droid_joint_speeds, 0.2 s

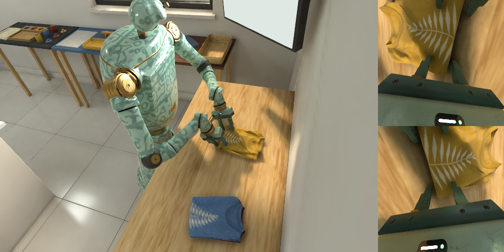R joints 33 27 -64 110 44 -90 4, 425 -59 27, 43 20 -88, 90 -5 42, 48. L joints 34 27 -62 108 48 -85 -8, 434 56 28, 39 -27 -88, -91 6 -42, 48. Torso joints 354. Base. Camera 634 -873 1015, -30 64 -71, 94 34 -9

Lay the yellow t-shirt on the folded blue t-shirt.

[0.01, 0.01, 0.01, 0.00, 0.02, 0.01, -0.01, 0.57, 0.00, 0.00, 0.00, 0.00, 0.00, 0.00, 0.00, 0.56, 0.000, 0.000, 0.000, 0.00]
